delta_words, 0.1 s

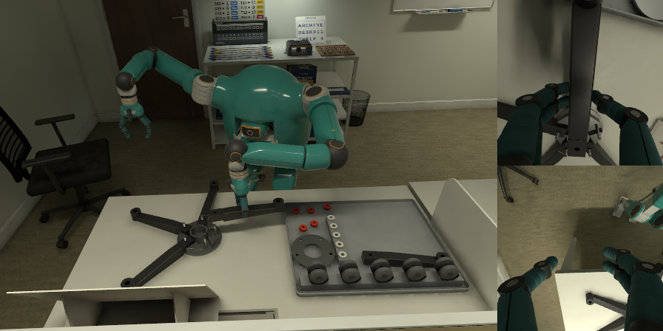R -487 680 1242, 0 100 -1, 100 0 3, 67, tips 0 -43 145, 12 41 147, -12 42 147. L -41 769 859, 5 100 0, 18 -1 -98, 26, tips 0 22 145, 12 -20 146, -12 -21 146. Base. Camera 872, -2 56 83, 100 3 0

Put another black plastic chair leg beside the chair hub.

R right 0 open 1t500500500i500500500m500500500 L left 4 down 9 ccw 2 close 15t500473487i500523491m500521492 B500500500
